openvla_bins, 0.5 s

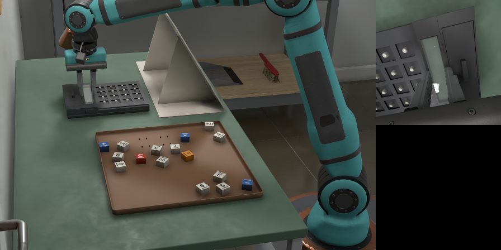R -287 -98 1787, -2 89 46, -97 10 -23, 23. Base. Camera 791, 2 -89 -46

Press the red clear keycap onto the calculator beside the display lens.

129 126 127 128 128 128 88 128 128 128
